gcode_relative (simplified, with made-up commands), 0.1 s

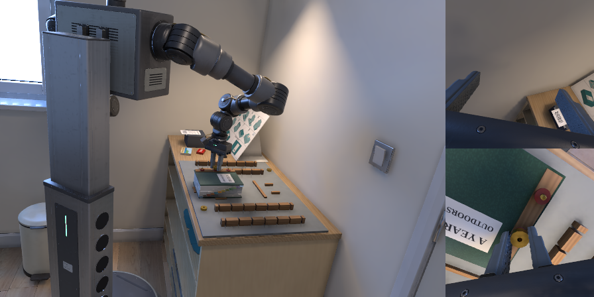R 370 -286 94, 0 0 -100, 15 99 0, 24. L 584 342 435, 85 20 -49, 24 -97 2, 110. Base. Camera -857 -837 652, 87 37 -33, 43 -89 12

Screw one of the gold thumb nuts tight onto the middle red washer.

T1 G91 G1 X0.0 Y0.0 Z0.0 A0.0 B0.0 C7.1 S39.3
